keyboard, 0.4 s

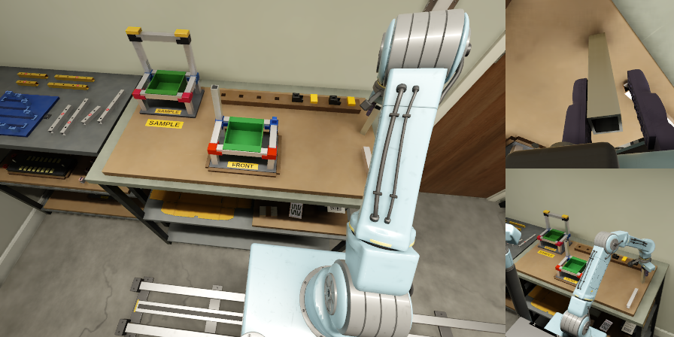R 396 543 576, 0 100 0, 81 0 -59, 31. Base. Camera 658, 0 84 55, 100 0 0

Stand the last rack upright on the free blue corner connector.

> f3 x20
